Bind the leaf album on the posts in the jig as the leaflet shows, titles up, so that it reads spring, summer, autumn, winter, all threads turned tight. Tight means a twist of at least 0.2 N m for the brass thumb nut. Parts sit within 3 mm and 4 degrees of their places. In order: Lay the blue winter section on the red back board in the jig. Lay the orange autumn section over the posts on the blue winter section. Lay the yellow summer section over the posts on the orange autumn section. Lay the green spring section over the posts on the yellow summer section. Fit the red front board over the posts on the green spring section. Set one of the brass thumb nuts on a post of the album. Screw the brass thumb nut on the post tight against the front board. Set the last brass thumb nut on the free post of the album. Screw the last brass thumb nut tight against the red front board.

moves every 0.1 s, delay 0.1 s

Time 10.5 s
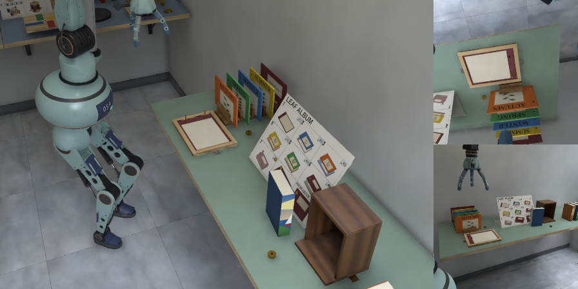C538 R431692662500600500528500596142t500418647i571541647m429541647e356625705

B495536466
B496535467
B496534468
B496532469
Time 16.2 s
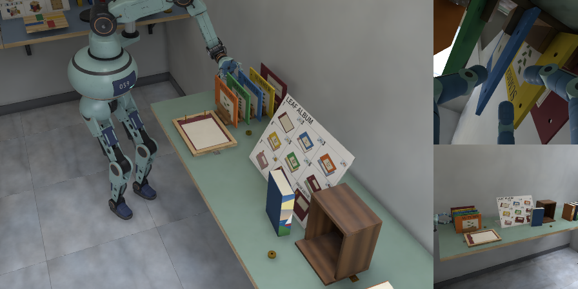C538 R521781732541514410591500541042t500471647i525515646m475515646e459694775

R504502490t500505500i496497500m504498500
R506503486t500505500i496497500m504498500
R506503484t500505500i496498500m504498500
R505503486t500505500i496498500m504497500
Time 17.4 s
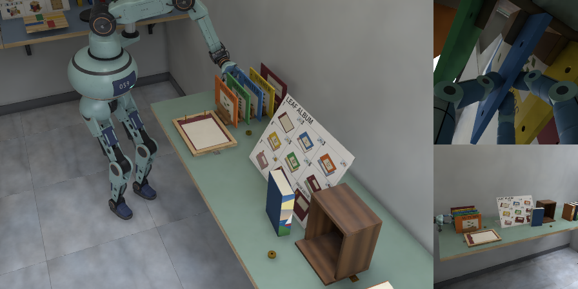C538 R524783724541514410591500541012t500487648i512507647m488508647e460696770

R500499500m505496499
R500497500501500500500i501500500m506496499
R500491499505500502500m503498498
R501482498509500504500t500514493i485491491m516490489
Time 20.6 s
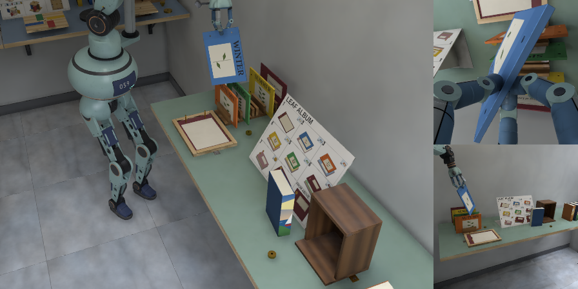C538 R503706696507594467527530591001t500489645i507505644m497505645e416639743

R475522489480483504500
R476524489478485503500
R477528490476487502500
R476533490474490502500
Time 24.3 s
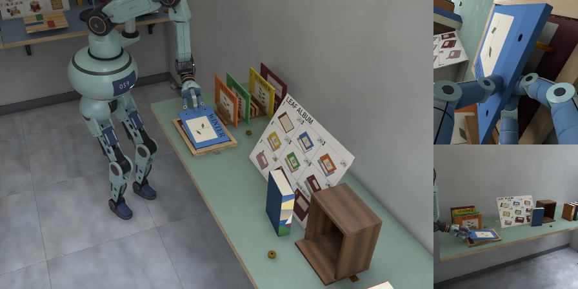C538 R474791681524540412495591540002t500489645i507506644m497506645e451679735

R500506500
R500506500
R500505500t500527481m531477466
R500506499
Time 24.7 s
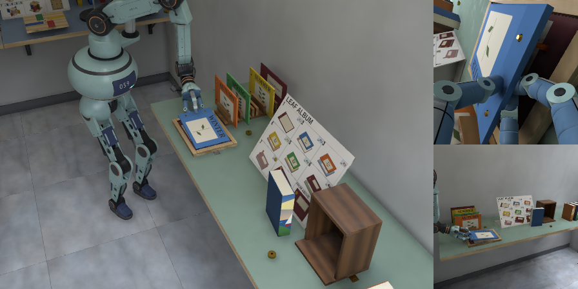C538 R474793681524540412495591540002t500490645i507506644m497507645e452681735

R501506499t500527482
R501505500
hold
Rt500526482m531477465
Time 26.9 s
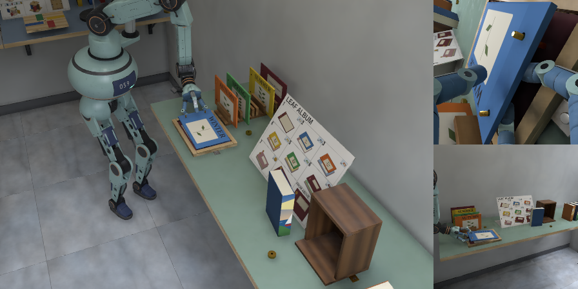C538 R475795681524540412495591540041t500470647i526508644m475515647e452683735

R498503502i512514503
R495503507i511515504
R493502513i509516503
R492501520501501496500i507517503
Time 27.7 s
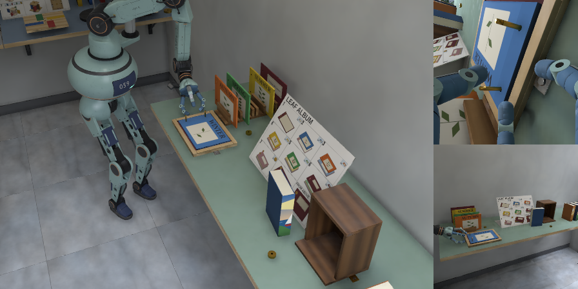C538 R472794691526538411506591541051t500471647i535522649m474515647e454682743

R507490520502507473500i491491498
R507489520502507473500i493490498
R507489520502507474500i496494499
R508490520502507473500
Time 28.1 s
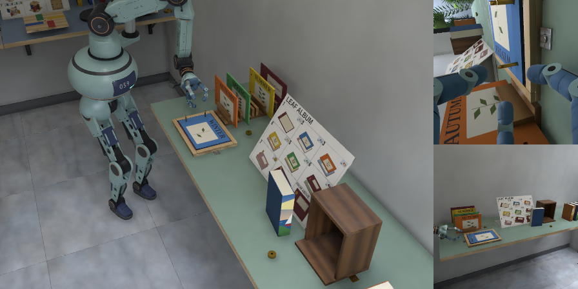C538 R475788701530528409549578540044t500471647i526516647m475514647e456683752

R508490519502507473500
R509490519502507474500
R511490520502506473500
R515492520503504474500
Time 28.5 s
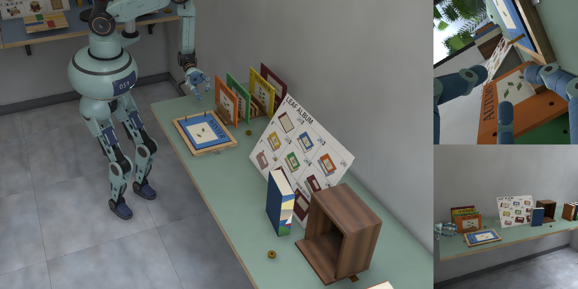C538 R479783710530519407579550535042t500471647i525515647m475514647e457684761

R519494519505501475500
R523497517507498477500
R524499516507496479500
R520500512506496484500
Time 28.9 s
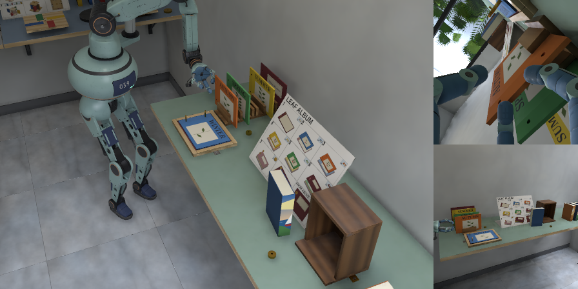C538 R488781718535515408592514537042t500471647i525515647m475514647e457685767

R513500508504497490500
R507500504502498495500
hold
hold
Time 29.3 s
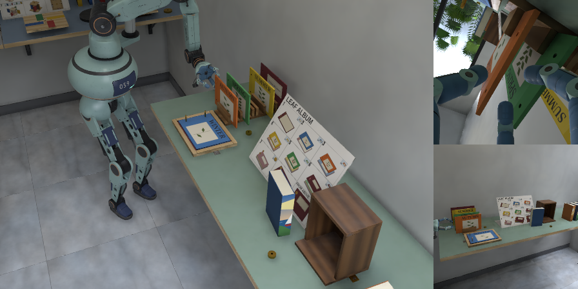C538 R494781721540514410591500541042t500471647i525515647m475514647e457686769

R501500497t500504500i497498500m503498500
R502501494t500506500i496497500m505498500
R504502490t500506500i496497500m505498500
R506502487t500506500i496497500m505498500
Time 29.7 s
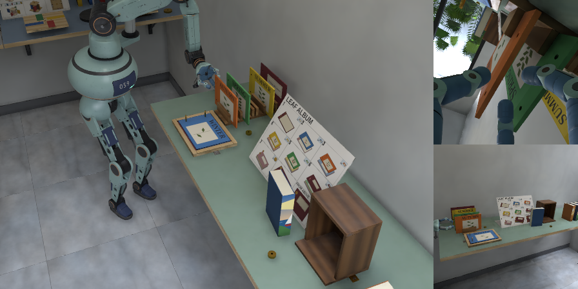C538 R494781719541514410591500541035t500475647i522513647m478513647e457686768

R506502485t500506500i495497500m505497500
R506503486t500506500m504497500
R505502489t500506500i495497500m505497500
R503501494t500506500i495497500m505497500
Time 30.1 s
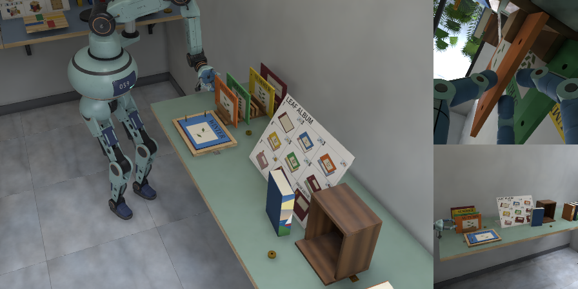C538 R497782713540514410591500541022t500483647i518510647m483510647e458687763

Rt500506500i495497500m505497500
R500500499t500504500i495497500m505497500
Rt500500499i495497500m505497500
Ri499499499m506496499
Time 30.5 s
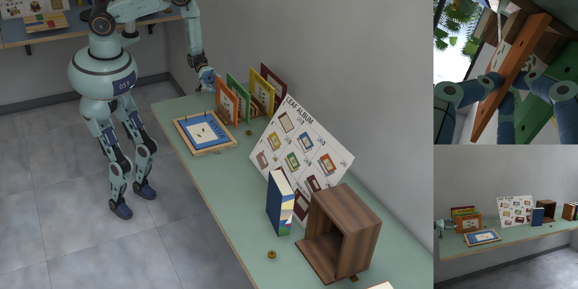C538 R497782712541514410591500541012t500487648i513507647m487508647e458688762

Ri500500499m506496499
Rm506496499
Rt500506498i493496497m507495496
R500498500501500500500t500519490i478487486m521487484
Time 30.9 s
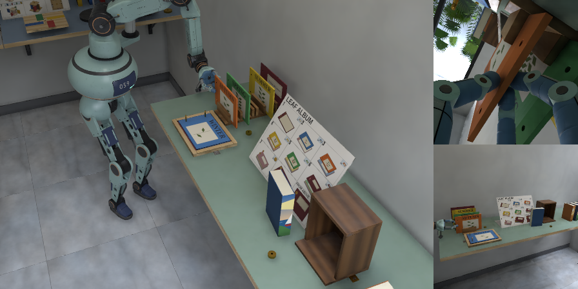C538 R497782712541514410591500541008t500485647i511507646m493505648e458687762

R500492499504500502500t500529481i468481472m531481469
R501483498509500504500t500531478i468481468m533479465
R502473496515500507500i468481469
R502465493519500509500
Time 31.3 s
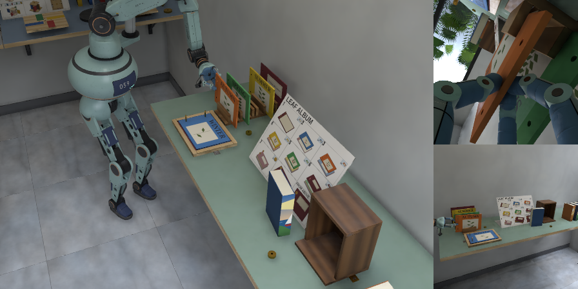C538 R498778711540525412591500541001t500488646i506505644m496505645e455680761

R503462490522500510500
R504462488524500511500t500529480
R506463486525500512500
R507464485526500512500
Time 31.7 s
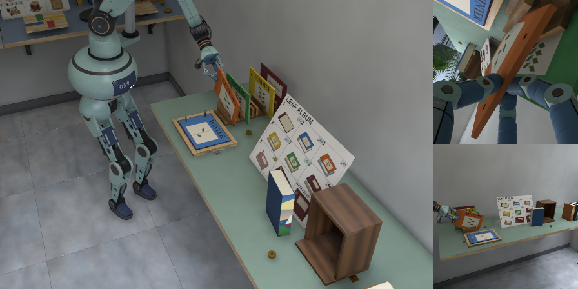C538 R499762707533558426591500541001t500488646i506505644m496505645e437653753

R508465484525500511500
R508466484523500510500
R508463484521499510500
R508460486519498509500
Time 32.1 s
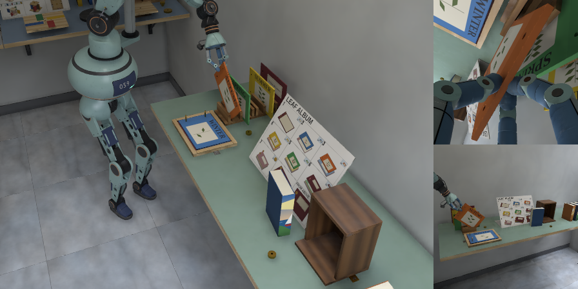C538 R502749701523582448592500540001t500488646i506505644m496505645e422642745

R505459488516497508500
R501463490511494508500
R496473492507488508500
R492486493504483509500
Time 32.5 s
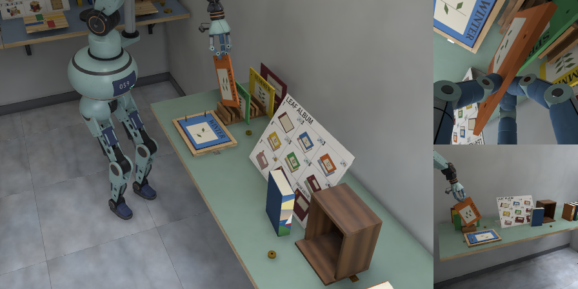C538 R504731695513595471588502547001t500488646i506505644m496505645e418641741

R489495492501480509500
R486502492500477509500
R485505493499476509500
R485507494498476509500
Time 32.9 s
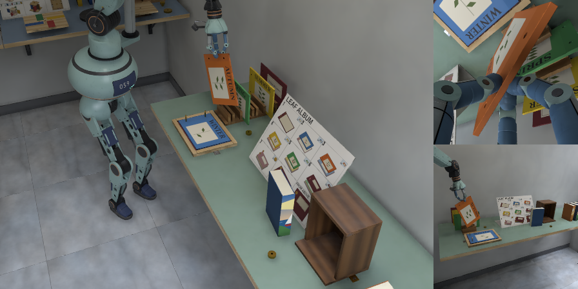C538 R498730692509597476568511572001t500488646i506505644m496505645e417640738

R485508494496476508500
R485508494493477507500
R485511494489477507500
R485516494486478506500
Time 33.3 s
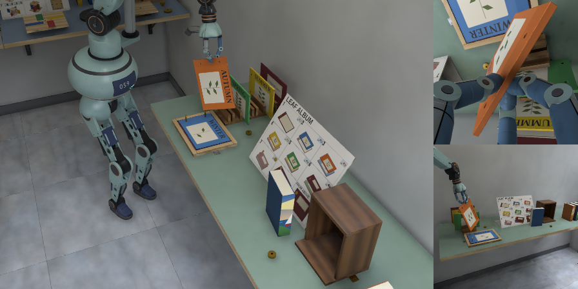C538 R492733689506596471537524590001t500488646i506505644m496505645e414639738

R485523494483480505500
R485528495480481504500
R485532495478484503500
R486534496477486503500
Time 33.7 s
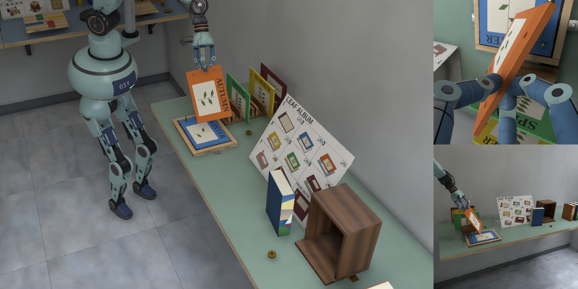C538 R485744686511586450506550587001t500488646i506505644m496505645e412637741

R487536496475488502500
R488537496473490501500
R487541495472492500500
R488542495471494499500
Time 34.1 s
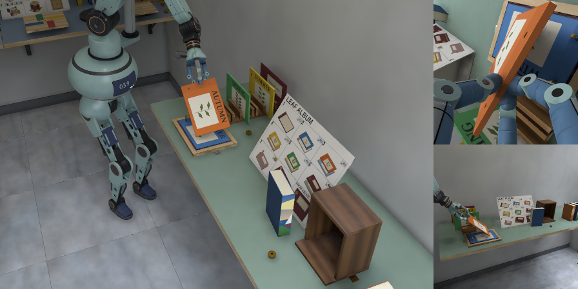C538 R479760683519563425490578562001t500488646i506505644m496505645e422643741

R490541496473496498500
R490538496476497497500
R491529497482498497500
R494518498488499498500
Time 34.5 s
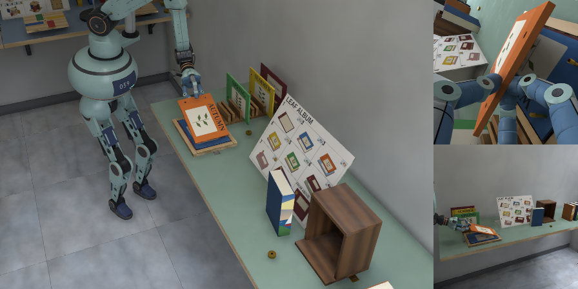C538 R475774681525535410489594533001t500488646i506505644m496505645e444667738

R497509499
R498503499498500500500
R499500500
R500500500499500500500
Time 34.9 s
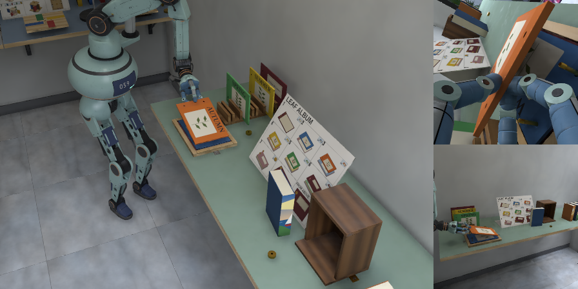C538 R473779680527525407490597523001t500488646i506505644m496505645e450677737

hold
hold
R501502501500501499500
R502504503
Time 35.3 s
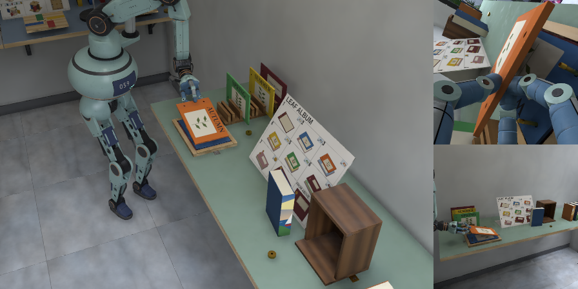C538 R473779680527524407490597522001t500488646i506505644m496505645e450677737

R503509504502501499500
R504513504504501500500
R503515503507501502500
R501515502510501504500
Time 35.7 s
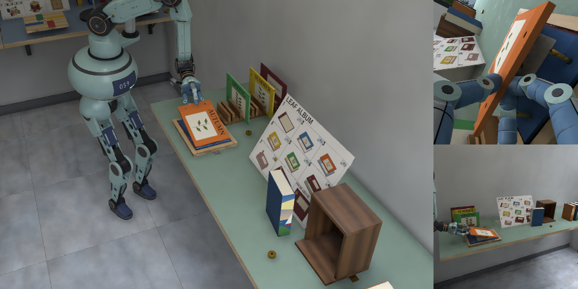C538 R475784682525529407491596527001t500488646i506505644m496505645e452679738

R500512500509500504500
R500508500506500503500
R501505500
R501502500502500500500
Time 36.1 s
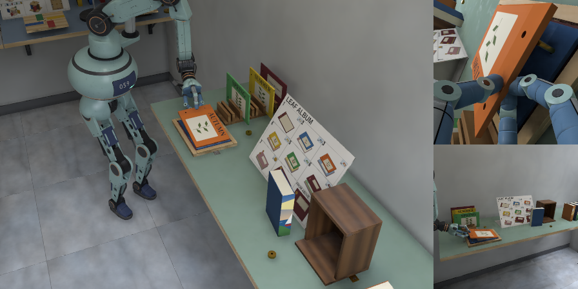C538 R475789683522539411487592537001t500489645i506506644m496506645e451678737

hold
hold
hold
R499502499
R499504498
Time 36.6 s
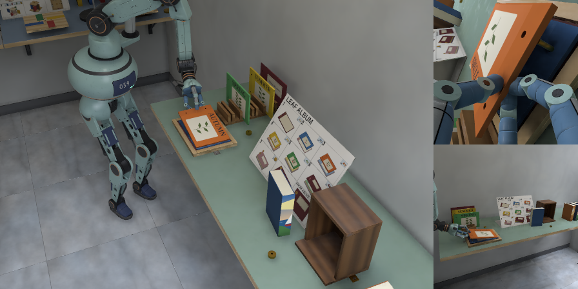C538 R475789683523540411487592538001t500489645i506506644m496506646e451678737

R500505499501500501500
R500505499
R500506500
R500506500
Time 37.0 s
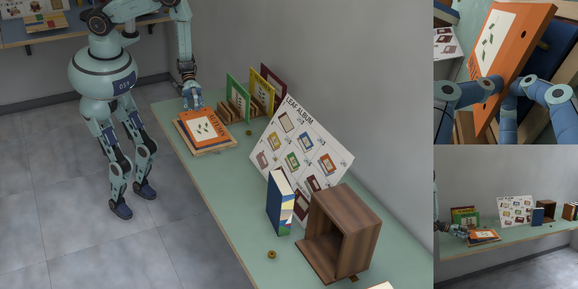C538 R475791682522541411486591538001t500489645i505506644m496506646e451679737

R500506499
R500505499
R500505499
R501504499
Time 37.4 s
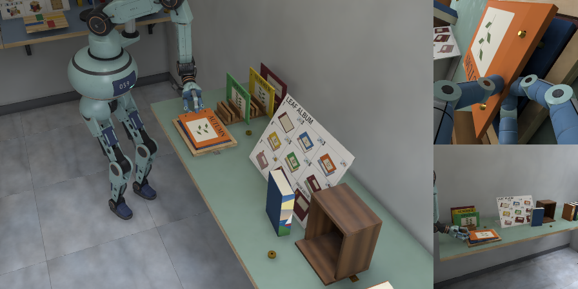C538 R475794682522541411486591538001t500490644i505507645m496506646e452681736

hold
hold
R500500499500500500500
Rt500520487i476482477m525482474
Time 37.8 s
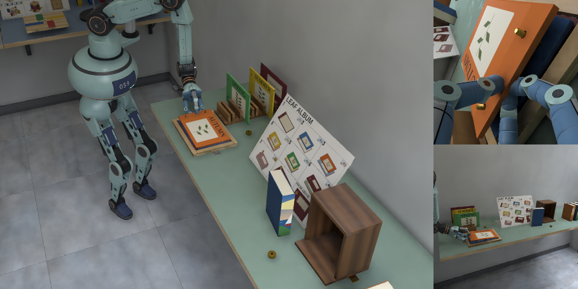C538 R475795682522540411487591538001t500490644i505507645m496506646e453682736

Rt500502497i496494493m504494492
Rt500485502i515505501m483506500
Rt500481502i519507502m480508501
Rt500481503i520508504m480508503
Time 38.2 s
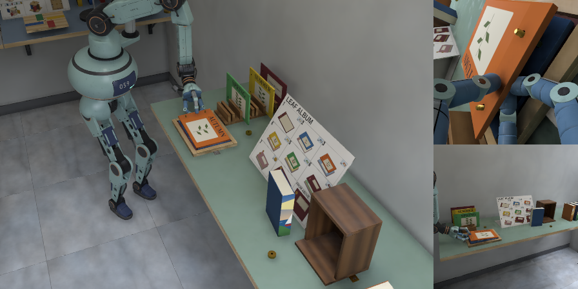C538 R475795682522540411487592538007t500486644i508508643m493507644e453683736

Rt500492501m486507502
Rt500499501m489506502
Rt500502500i504504501m491507502
R500502501m492507502
